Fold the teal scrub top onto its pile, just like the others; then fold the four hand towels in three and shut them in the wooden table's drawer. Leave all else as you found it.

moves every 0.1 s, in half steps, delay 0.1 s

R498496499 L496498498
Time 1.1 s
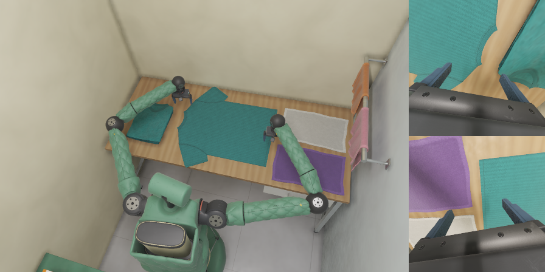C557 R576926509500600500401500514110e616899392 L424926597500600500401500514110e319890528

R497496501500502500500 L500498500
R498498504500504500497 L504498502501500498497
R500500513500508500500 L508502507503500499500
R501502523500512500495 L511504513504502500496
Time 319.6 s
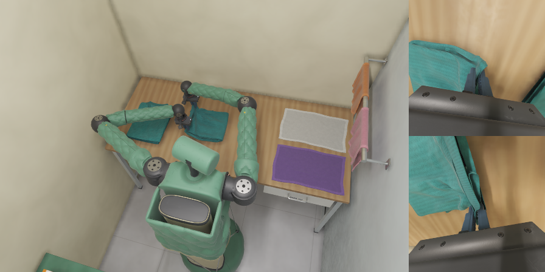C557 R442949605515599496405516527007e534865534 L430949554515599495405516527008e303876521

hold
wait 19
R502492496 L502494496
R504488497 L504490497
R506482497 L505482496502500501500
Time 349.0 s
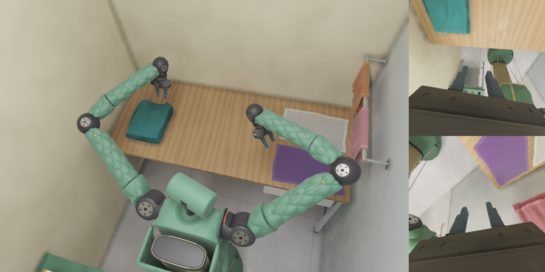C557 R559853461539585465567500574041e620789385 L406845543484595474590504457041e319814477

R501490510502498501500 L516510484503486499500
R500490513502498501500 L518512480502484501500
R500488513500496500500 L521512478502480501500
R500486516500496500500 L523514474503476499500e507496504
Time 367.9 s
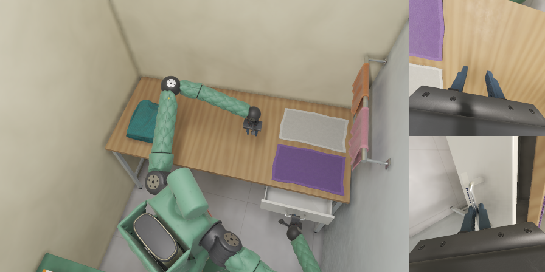C557 R602994403519570569518429568010e602895254 L541914516500600500404500527041e423818540

R486494456e474502465
R485494460e477498467
R488494464e481498476
R489494466e483496477
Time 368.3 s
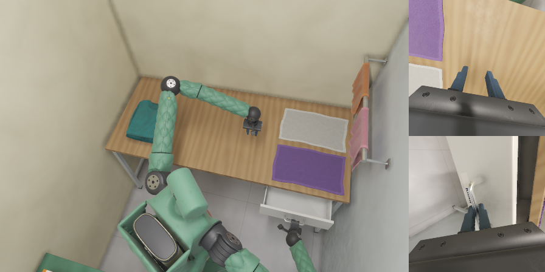C557 R600994396519570569519429568010e597895247 L541914516500600500404500527041e423818540

R489494466e481498476
R489494466e480500478
R490494469e483500481
R490494472e485500482
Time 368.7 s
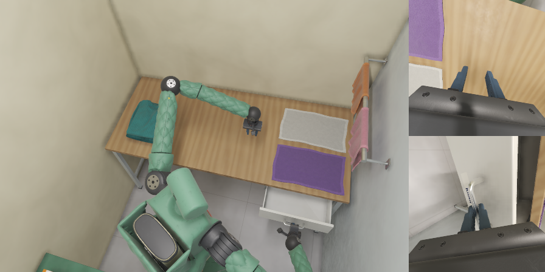C557 R599994391519570568519429568010e593894242 L541914516500600500404500527041e423818540

R490494472e485498482
R490494472e484500484
R490494472e484500484
R490494472e484500484
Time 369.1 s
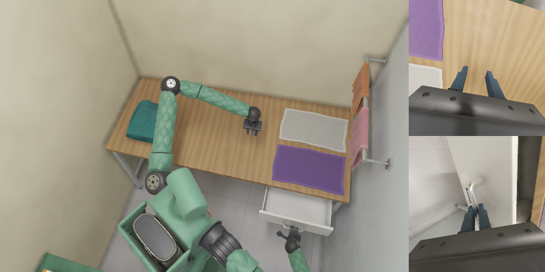C557 R597994386519570569519429568010e590893238 L541914516500600500404500527041e423818540

R489494471e484498484
R489494471e484498484
R489494474e484500484
R489494474e484498484 L496496500
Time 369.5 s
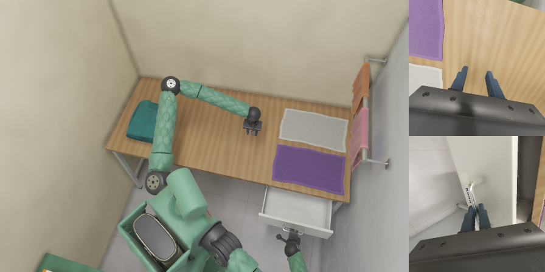C557 R596994382519570569519429568010e586892234 L541914516500600500404500527041e423818540

R489494471e485492482
R488494468e484492484
R490494469e484494484
R489494474e486496488
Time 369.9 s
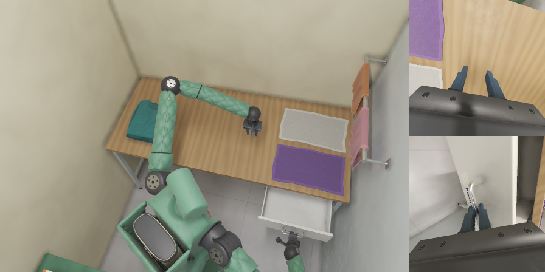C557 R595994377519570569519429568010e582891230 L541914516500600500404500527041e423818540

R491494479e492496493
Re497496496
hold
hold
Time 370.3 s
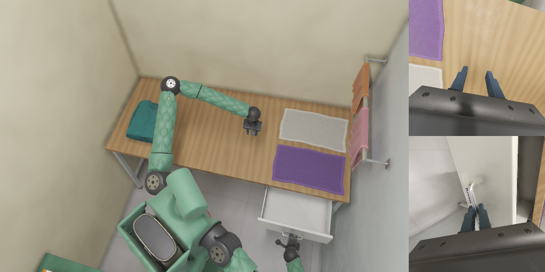C557 R594994375519570569519429568010e580891229 L541914516500600500404500527041e423818540

hold
R494494485e497496496
R491494479e491494491
R489494471e480496482
R486494463e468500476
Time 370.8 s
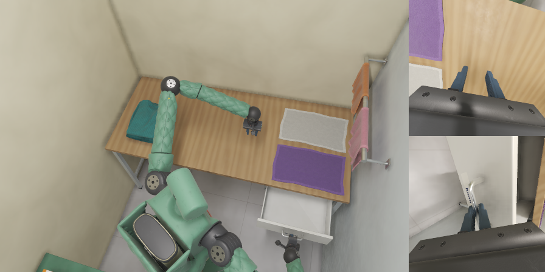C557 R594994373519570568519429568010e577891226 L541914516500600500404500527041e423818540

R485494460e459506471
R485494460e456508472
R486494463e456508472
R486494463e455508473
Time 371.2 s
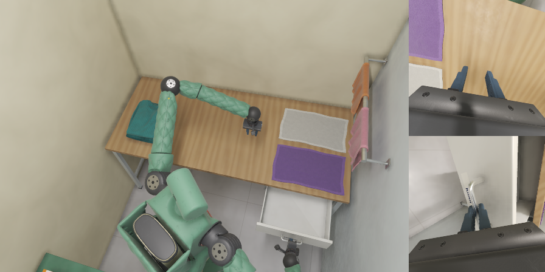C557 R592993366519570568518429568010e567892219 L541914516500600500404500527041e423818540

R488494468e462506477
R489494474e473506487
Re488502493
hold
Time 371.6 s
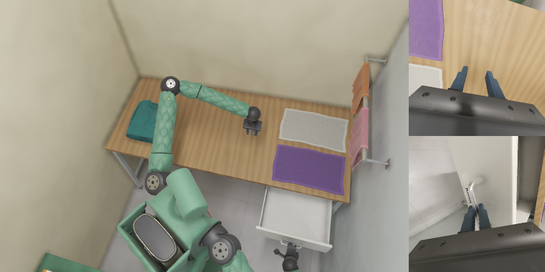C557 R591993361519570569518429568010e561893215 L541914516500600500404500527041e423818540

hold
R494494485e489502494
R492494477e475504487
R489496471e460512481
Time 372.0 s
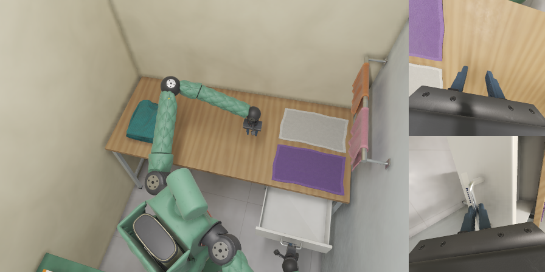C557 R590993360519570568519429568010e558893213 L541914516500600500404500527041e423818540

R488496468e447524480
R488496468e442526477
R490494476e454524484
R493494485e473516492
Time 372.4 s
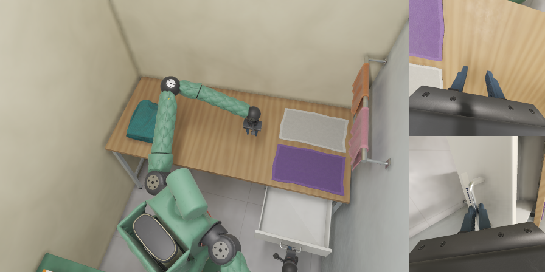C557 R589993355519570569518429568010e548897209 L541914516500600500404500527041e423818540

Re488510498
hold
hold
R493494485e481508494
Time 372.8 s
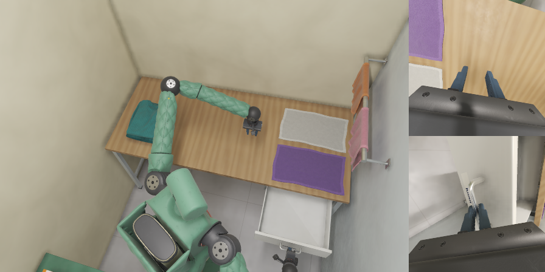C557 R589993355519570569519429568010e546898208 L541914516500600500404500527041e423818540

R492496477e463516489
R489496471e449522486
R490496469e443526487
R490496472e445526488
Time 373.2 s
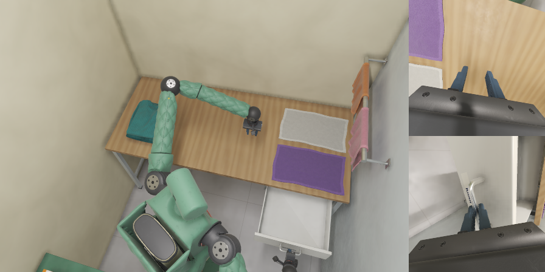C557 R587993350519570569518429568010e537901205 L541914516500600500404500527041e423818540

R490496476e452524492
R493496485e471516495
Re487510500
hold
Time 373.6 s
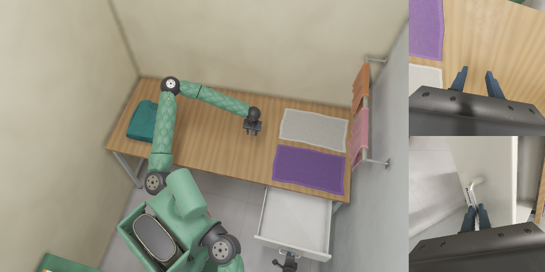C557 R587993348519570569518429568010e531904204 L541914516500600500404500527041e423818540

hold
hold
Re488514500
R497496494498502499507e479524500
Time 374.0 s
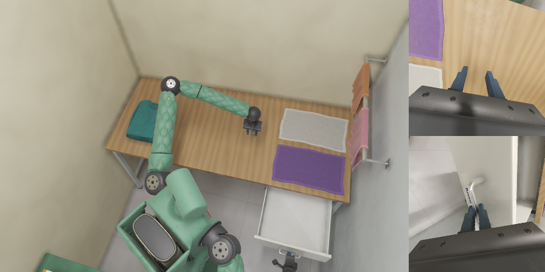C557 R587993348519570569519429568010e530905204 L541914516500600500404500527041e423818540

Re480526503
R497496496500502500510e480528503
R497494496500502500507e484524505
R497496501500500500509e484528505
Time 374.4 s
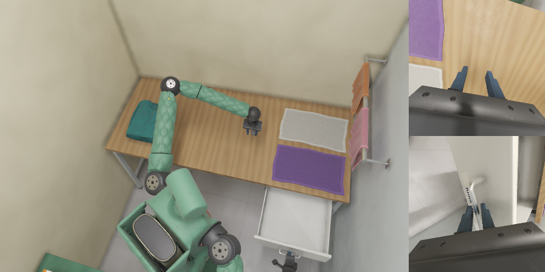C557 R587993348519570568519429568020e525909204 L541914516500600500404500527041e423818540

R499496502e485530507
R499496502e485526506
hold
R496494495
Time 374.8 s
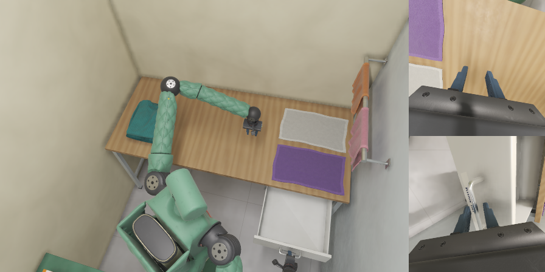C557 R587993348519570568519429568029e521913204 L541914516500600500404500527041e423818540

R494482481e478500495
R491468466e448500490
R488456459498500499500e427508492
R489448462497500501503e423520499
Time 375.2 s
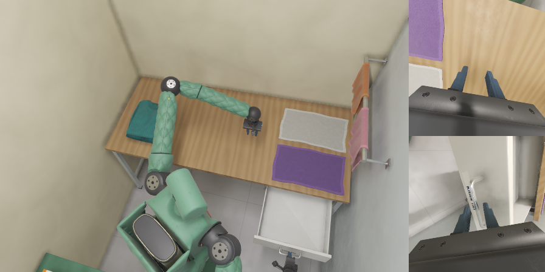C557 R586987342519571568519429568029e509913202 L541914516500600500404500527041e423818540

R499448481492498502500e462530507
R510450494484494505500e511530513
R523450504480492507500e540538519
R531448506479492509500e555548525
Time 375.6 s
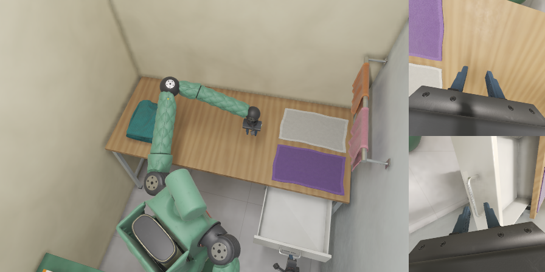C557 R588977339514578561519437576032e506919204 L541914516500600500404500527041e424818540

R535448508479492509500e567554532
R533452511480492507503e577552535
R531462515479492505500e586538535
R526472519479490505500e594524533
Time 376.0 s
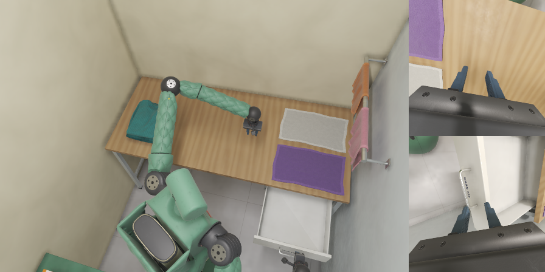C557 R595968341507586551517449584035e520930211 L541914516500600500404500527041e423818540

R529478530480488503500
R531486544482488499500
R532488558482486499500
R532490567482486499500
